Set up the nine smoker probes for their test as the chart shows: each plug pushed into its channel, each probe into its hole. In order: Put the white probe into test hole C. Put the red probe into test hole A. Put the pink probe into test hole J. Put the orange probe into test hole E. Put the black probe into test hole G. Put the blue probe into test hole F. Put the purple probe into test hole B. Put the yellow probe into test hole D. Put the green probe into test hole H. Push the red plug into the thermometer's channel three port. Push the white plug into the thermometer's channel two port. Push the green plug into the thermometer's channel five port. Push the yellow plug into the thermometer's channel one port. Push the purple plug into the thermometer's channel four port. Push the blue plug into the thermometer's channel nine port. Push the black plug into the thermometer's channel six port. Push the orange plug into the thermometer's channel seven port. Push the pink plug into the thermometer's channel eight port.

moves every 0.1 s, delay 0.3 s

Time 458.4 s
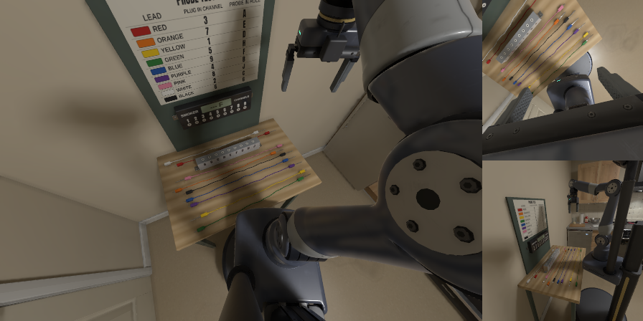C560 R540566340500600500600500499110e539525257 E502559

hold
B499500505
B496499516
B491497531
B487496546
R501499498 B484495558
B483495565
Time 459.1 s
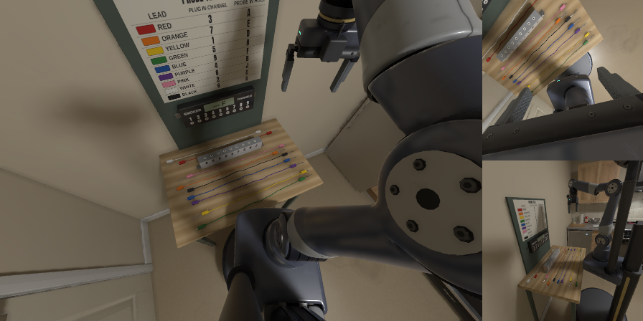C560 R540566340500600499600500499110e539525257 E502559

B481494569
B481494569
B482495566
B485496558
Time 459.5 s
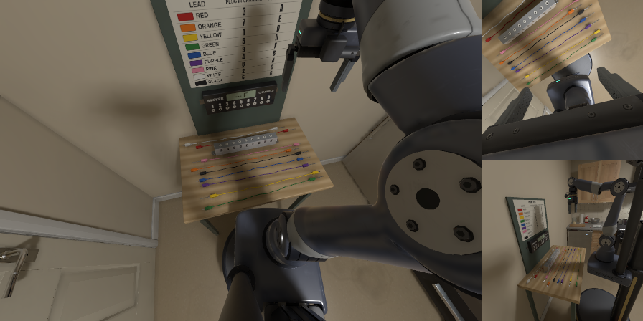C560 R540566340500600499600500499110e539525258 E502559

B488496546
B492497531
B496499516
hold
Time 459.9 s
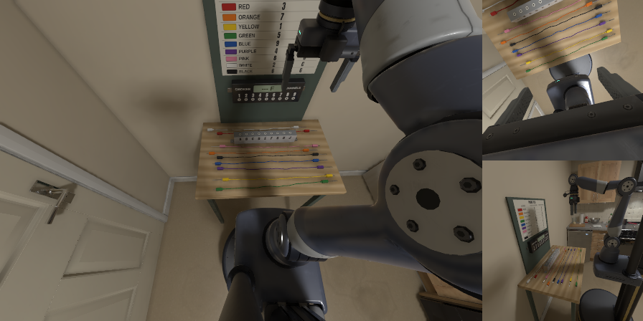C560 R540566340500600500600500499110e539525258 E502559

hold
hold
hold
E497496
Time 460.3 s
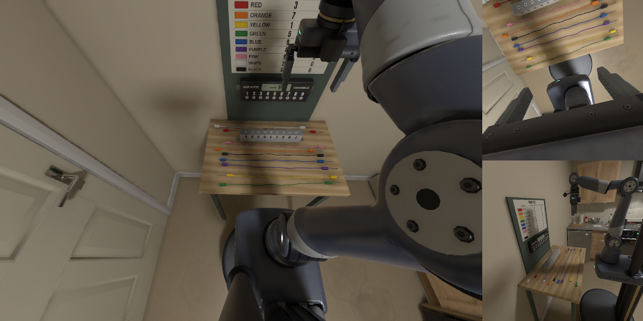C560 R540566340500600500600500499110e539525257 E502559

E486479
E471456
E461443
E467451
hold
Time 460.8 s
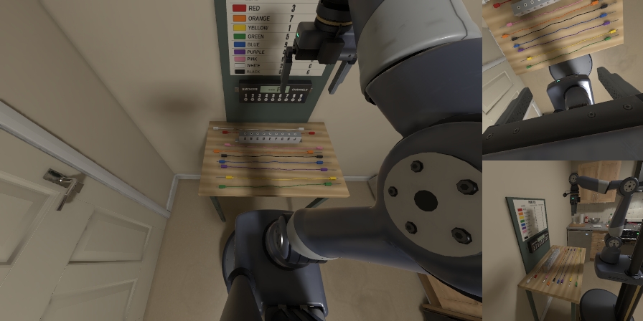C558 R538567341500600500600500500110e538525258 E501558

hold
hold
hold
hold
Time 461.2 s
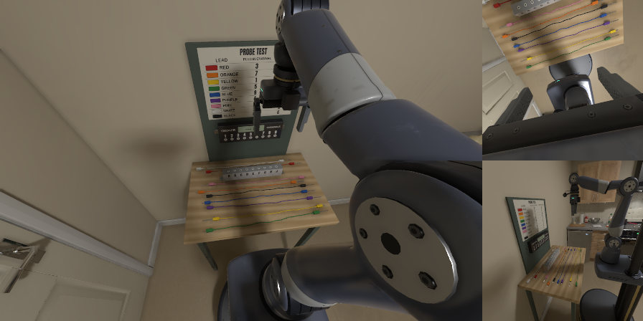C546 R524571342500600499599500514110e535529260 E493546

hold
R501502502500500500460
R504516510501501500460
R507532521503502500460
R510543529506503500460
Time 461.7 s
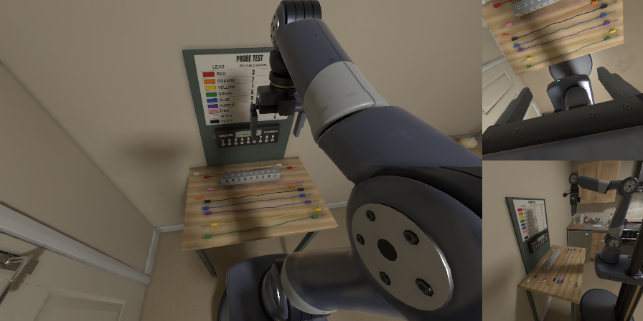C546 R523571343500600500599500515110e534530260 E492545

R511548533508505500460
R511549534510506500460
R511549535512507500460
R511548535513507500464
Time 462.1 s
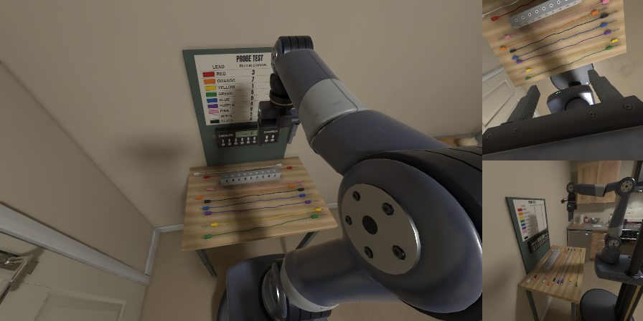C546 R526586352500600505599500511078e534529264 E492545

R512549535514507500500
R512549535513506500500
R511549534512505500500
R511549534511504500500
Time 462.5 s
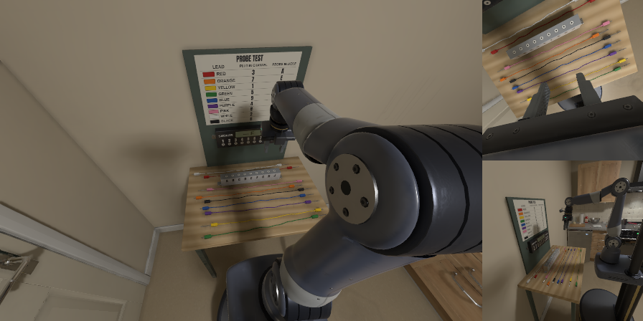C546 R530607367501598522600499500042e533530271 E492545

R512548534510504500500
R511544530507503500500
R509537525504501500500
R505522515
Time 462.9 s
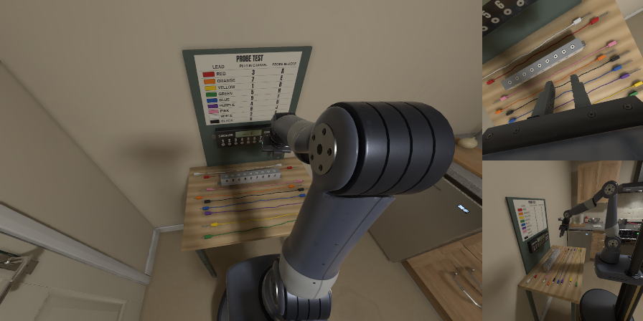C546 R535629382503593537600500493028e533531284 E492545

R502507505
hold
hold
hold
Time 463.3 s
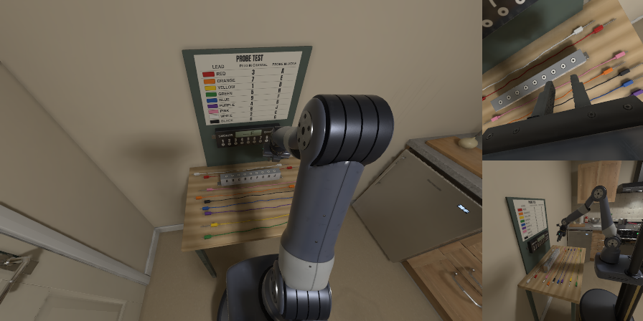C546 R538642390504591541600500491028e534536299 E492545

R500499499
hold
R500499499
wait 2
R508510507500505502492
R517521515500512504500
R524529521499521507500
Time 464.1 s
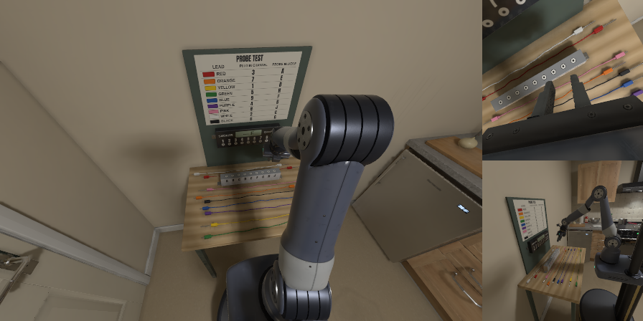C546 R538642390504591542600500491028e534536299 E492545

R528532523498529510500
R529532523498534511500
R530531522499535510500
R530530521499534509500
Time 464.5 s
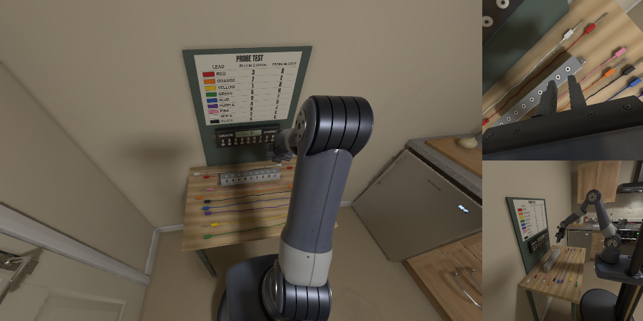C546 R545652397506592539594508468020e536540308 E492545

R531531520499535508500
R530531521499535508500
R527532522499534507500
R515531524500527505500
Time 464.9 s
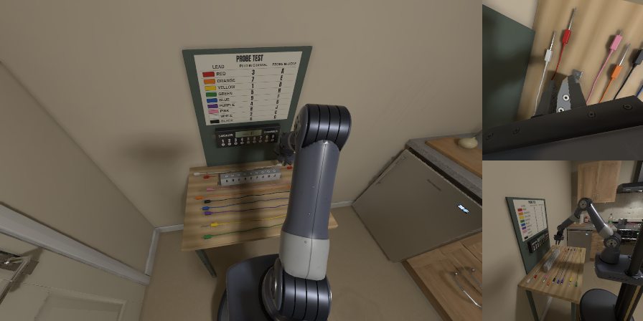C546 R558666407511594532563518425020e542552324 E492545

R502528523500519503500
R497516513500510502500
R498505503
hold
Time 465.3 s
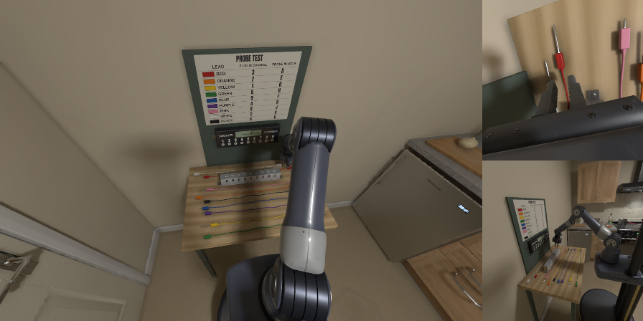C546 R567681417514596524522521405020e547567338 E492545

hold
hold
hold
R488502508498501499500
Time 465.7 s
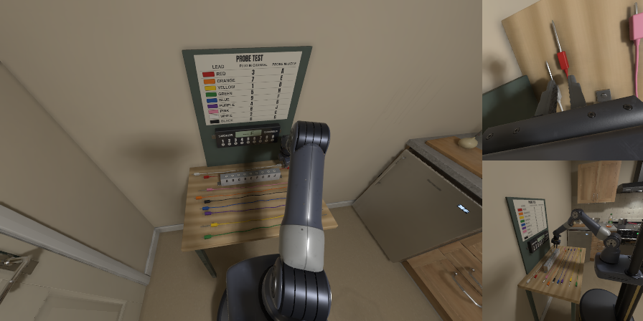C546 R566683420515596523517521404020e547572341 E492545

R477505516496502499500
R479512515496501499500
R488516508
R495512502
R499505500500500500480
